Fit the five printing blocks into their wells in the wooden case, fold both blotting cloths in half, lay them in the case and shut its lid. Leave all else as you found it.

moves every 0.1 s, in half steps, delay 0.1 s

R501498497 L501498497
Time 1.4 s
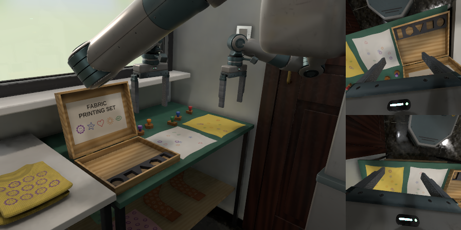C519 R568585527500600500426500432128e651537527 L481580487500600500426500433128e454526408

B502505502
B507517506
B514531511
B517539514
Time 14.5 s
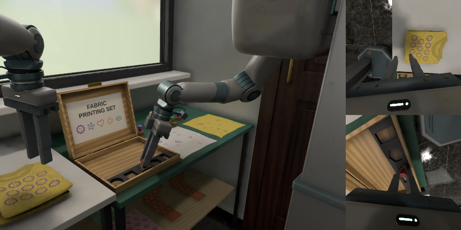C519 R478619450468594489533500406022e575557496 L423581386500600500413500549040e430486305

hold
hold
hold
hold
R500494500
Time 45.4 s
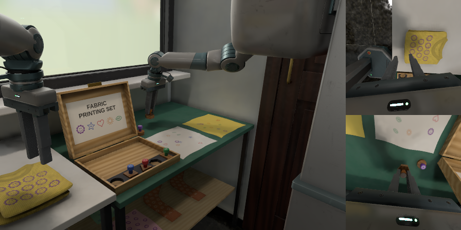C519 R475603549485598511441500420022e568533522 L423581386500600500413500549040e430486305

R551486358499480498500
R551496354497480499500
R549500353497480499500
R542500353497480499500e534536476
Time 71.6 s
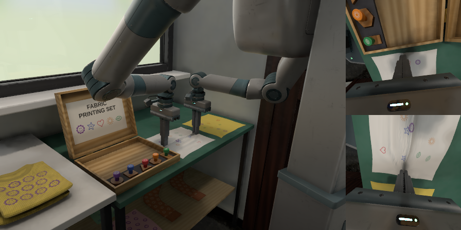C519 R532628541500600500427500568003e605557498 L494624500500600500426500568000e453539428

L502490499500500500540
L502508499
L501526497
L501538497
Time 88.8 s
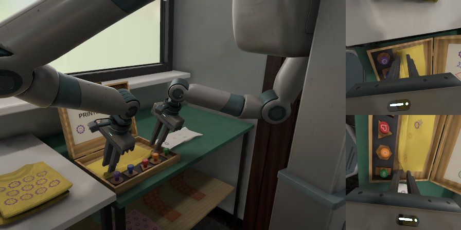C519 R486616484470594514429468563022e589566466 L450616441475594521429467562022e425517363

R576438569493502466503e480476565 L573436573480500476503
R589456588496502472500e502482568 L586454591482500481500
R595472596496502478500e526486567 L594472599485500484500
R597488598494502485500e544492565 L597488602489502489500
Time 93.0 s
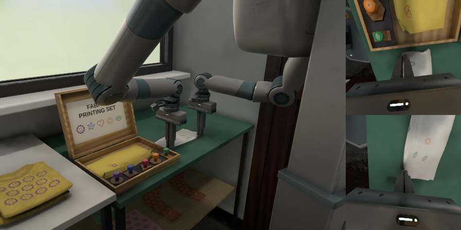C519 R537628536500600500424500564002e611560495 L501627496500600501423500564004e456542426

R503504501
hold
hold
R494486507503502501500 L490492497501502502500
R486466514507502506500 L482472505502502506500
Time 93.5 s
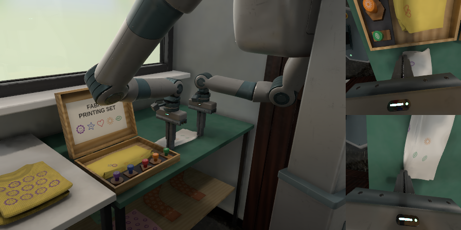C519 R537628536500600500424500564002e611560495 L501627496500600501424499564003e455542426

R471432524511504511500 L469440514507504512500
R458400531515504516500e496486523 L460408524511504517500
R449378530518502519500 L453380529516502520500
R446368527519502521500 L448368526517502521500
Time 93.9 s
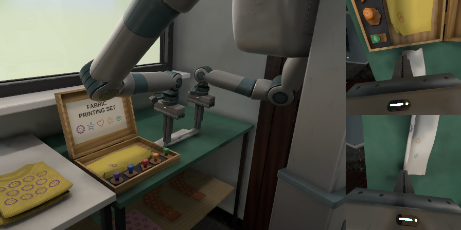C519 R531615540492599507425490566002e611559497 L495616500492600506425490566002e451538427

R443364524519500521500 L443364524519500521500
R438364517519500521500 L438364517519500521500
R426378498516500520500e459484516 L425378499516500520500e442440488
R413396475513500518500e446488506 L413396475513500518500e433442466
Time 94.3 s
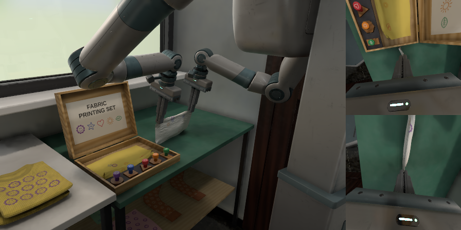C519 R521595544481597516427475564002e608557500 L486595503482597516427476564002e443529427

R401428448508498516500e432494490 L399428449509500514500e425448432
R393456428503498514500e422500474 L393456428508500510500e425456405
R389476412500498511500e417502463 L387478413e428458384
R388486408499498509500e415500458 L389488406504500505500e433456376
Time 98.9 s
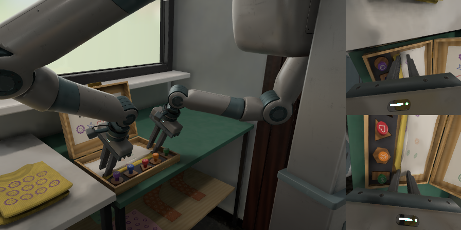C519 R482623483463591520431458560022e592567463 L445623441469591527432459560022e427519361

R514450492489500487500e474490516 L512446493488498485500
R525426493484500480500e464486524 L512422498483494479500
R543412505484500480500e474486533 L510408509483484479508
R561406526488500485500e498492539 L502404527487472482500
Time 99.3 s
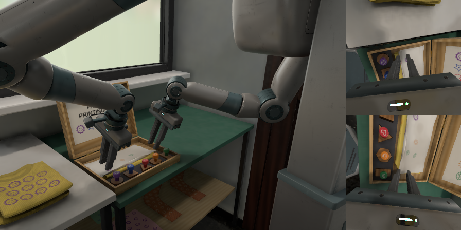C519 R485613482470594514429468562022e588566466 L447613441477595520427470561026e423513362

R579412549e528496545 L495408543490460485510
R592424567499500496500e550500552 L490410553493454488500
R597438581504502499500e564500555 L488412558496450489506
R603454589508502499500e572500554 L484412560496450491500
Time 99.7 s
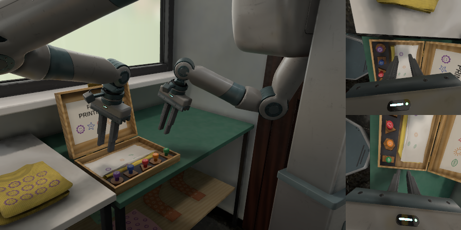C519 R497601491473596512428472563022e595566473 L445599448481598510413478543042e420510369

R602466592510504498500e578500553 L484414560496450491506
R603474595512504498500e584496551 L482414560496450491500
R600480594513504499500e585494549 L484414560496450491506
R598482593511504500500e584490545 L487412561496450491500
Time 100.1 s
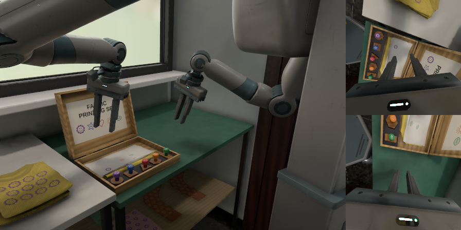C519 R513596506474595518429469563022e608566481 L442585458485599504403484518054e419509378

R587484580510502498500e573490539 L487412561496450491506
R567486562508502499500e556490530 L487412561496450491500
R545490540 L485412561496450491506
R525494520 L485414561496450491500
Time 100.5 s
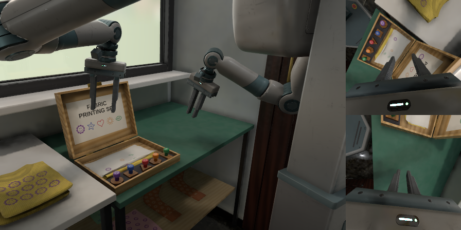C519 R524594517474594522430466562022e619564486 L440572468490599498401489491066e418507389

L487414561496452491506e499478575
L487412561496452491500e494460575
L485414561496452491506e489438573
L484416564496450491500e489428571
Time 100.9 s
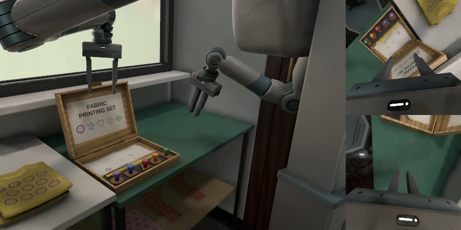C519 R526594518474594523430466562022e620564487 L437559477496600494406494465078e417502400

L479428564496450491505e493436567
L475442563496450491500e498444563
L466462562496450491500e503456559
L459482561497452493500e508472555
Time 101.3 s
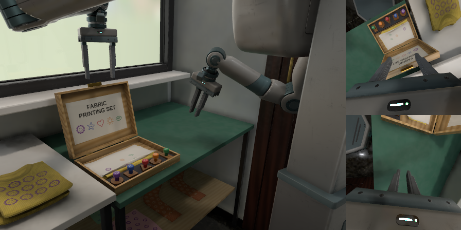C519 R526594518474594523430466562022e620564487 L433549488504600492419498441083e416492410

L458496553498458494500e510484550
L463506542499468496500e511496541
L474506527499478496500
hold
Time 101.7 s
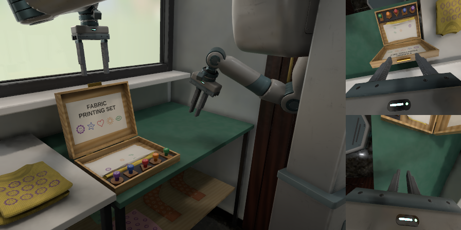C519 R526594518474594523430466562022e620564487 L426549495509599491432499426083e418490416

hold
hold
L503498501
hold
hold
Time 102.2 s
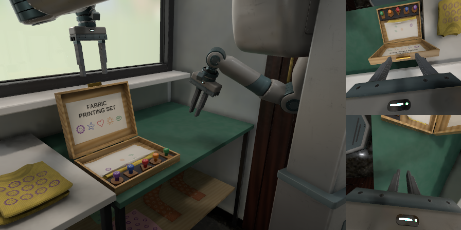C519 R526594518474594523430466562022e620564487 L426550496510599491434500425083e418490417

L503512501503500501497
L503526503503500501495
L505538502
L505542502501502502497
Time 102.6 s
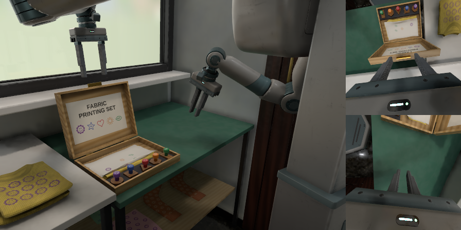C519 R526594518474594523430466562022e620564487 L426552496509599492434500425078e418492417

L503540503
L503534501
L504524499
hold
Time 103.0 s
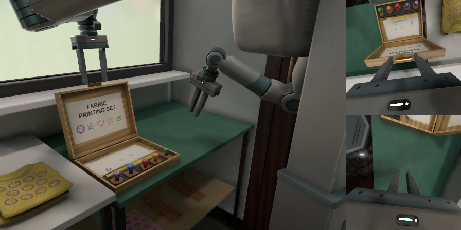C519 R526594518474594523430466562022e620564487 L426559497509599492433500425075e419495417

hold
L502498499500500500482
hold
hold
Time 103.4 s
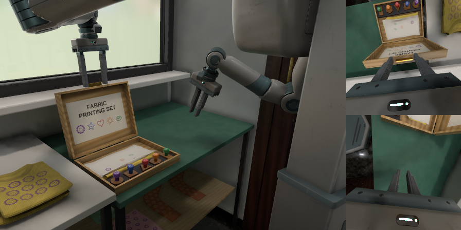C519 R526594518474594523430466562022e620564487 L426560497509599492433500425060e419495417

hold
L506496498
L517492487
L533488474503500501500
L557484453
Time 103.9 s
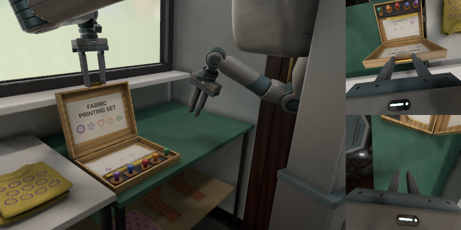C519 R526594518474594523430466562022e620564487 L427559495508599492434500425060e419495415

L577482434503500503500
L593488419
L601496412501500502500
L605506410501500502500e491512443
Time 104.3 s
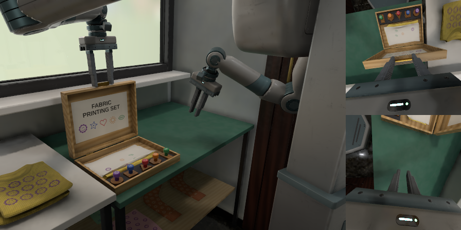C519 R526594518474594523430466562022e620564487 L440557484506600495434500425060e417496406

L606518408501500502506e494514446
L607530410503500501500
L605540410
L602552414503500501500
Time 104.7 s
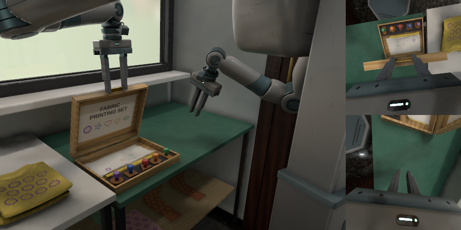C519 R526594518474594523430466562022e620564487 L455561470504600496434500425060e416499397

L597562418
L592572422501500502500
L587582426503500501500
L580590431501500504500
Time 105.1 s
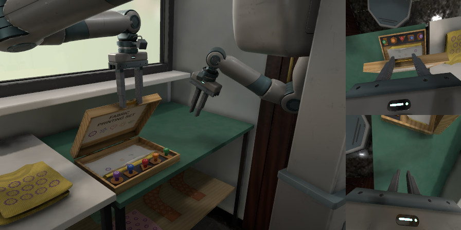C519 R526594518474594523430466562022e620564487 L470572458503600497434500425060e418506391

L576598436503500503500
L568606444
L562612449501500502500e533564479
L554618456503500501500e534562478
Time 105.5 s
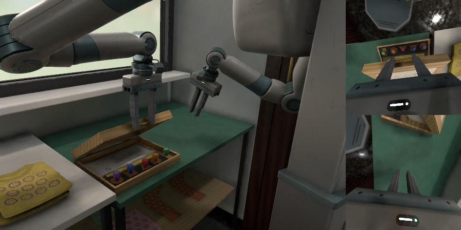C519 R526594518474594523430466562022e620564487 L481588448501600499434500425060e423517387

L546620463503500503500
L538618470
L529608476501500502500
L521588483501500502500
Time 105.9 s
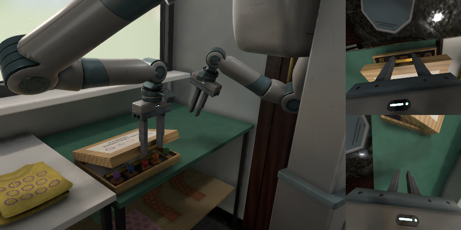C519 R526594518474594523430466562022e620564487 L487607443499600501434500425060e428526383

L515566490
L510544494
L509530495500500500500
L507518495
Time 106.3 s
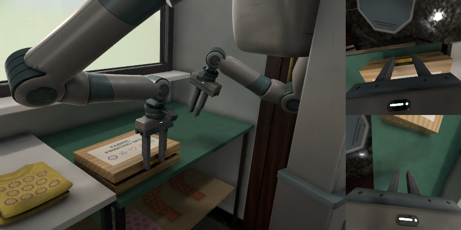C519 R526594518474594523430466562022e620564487 L488616442498600501434500425060e431530382

L506512498
L506508498
L506506498
L506504498
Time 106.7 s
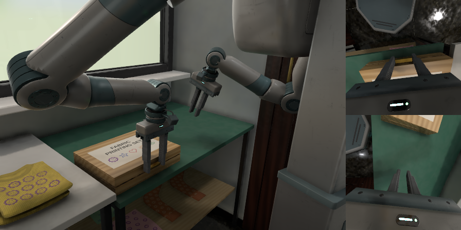C519 R526594518474594523430466562022e620564487 L488619442498600502434500425060e432531382

L506502498
hold
hold
hold
L502498499500500500500
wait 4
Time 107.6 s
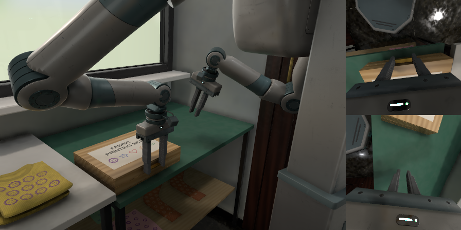C519 R526594518474594523430466562022e620564487 L488619442498600502434500425060e432532381

hold
hold
hold
L502498499500500500522
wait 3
L502494499
L506480498
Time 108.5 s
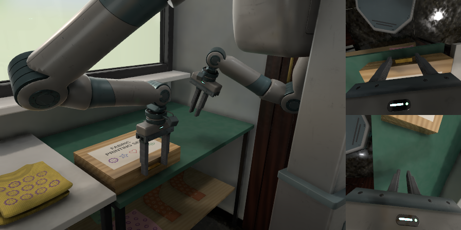C519 R526594518474594523430466562022e620564487 L488619442498600502434500425082e432532381

L507460495
L505434496
L497412503
L481400518
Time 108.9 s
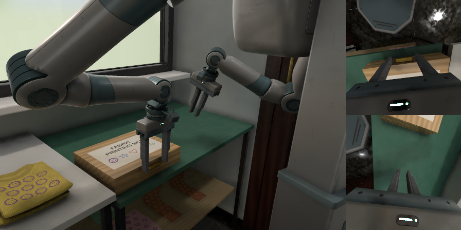C519 R526594518474594523430466562022e620564487 L489613441498600502434500425082e431529381

L465396533
L451396545e459438528
L444400549
L444406549
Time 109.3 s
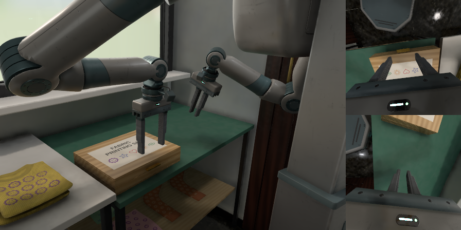C519 R526594518474594523430466562022e620564487 L483597446498600502434500425082e425521385

L449416545
L460432537
L471450526
L484470515
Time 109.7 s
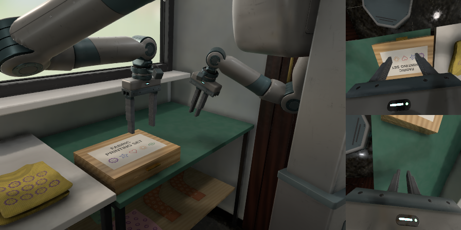C519 R526594518474594523430466562022e620564487 L475584453498600502434500425082e421514388

L494486507500500500500
L499494503
hold
hold
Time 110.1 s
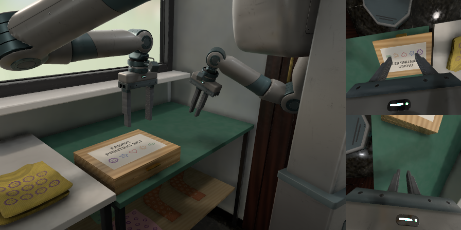C519 R526594518474594523430466562022e620564487 L473582455498600502434500425082e421513388

hold
hold
hold
L504498499
